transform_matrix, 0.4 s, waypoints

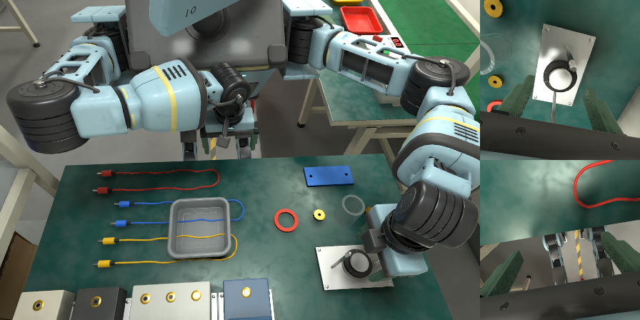R 305 33 48, 0 1 -100, 0 -100 -1, 110. L 624 278 90, 0 -1 -100, 100 -5 1, 69. Base. Camera 739 -3 644, -55 8 -83, 11 99 2
right matrix: 1.000 -0.002 -0.003 0.305 -0.002 -1.000 0.007 0.033 -0.003 -0.007 -1.000 0.048; gripper: 0.110
left matrix: 0.052 0.999 0.005 0.624 0.999 -0.052 -0.008 0.278 -0.008 0.005 -1.000 0.090; gripper: 0.069
base: 0.000 0.000 0.000

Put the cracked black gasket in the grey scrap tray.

right matrix: 1.000 -0.002 -0.003 0.305 -0.002 -1.000 0.007 0.033 -0.003 -0.007 -1.000 0.047
left matrix: 0.052 0.999 0.004 0.625 0.999 -0.052 -0.007 0.277 -0.007 0.004 -1.000 0.046
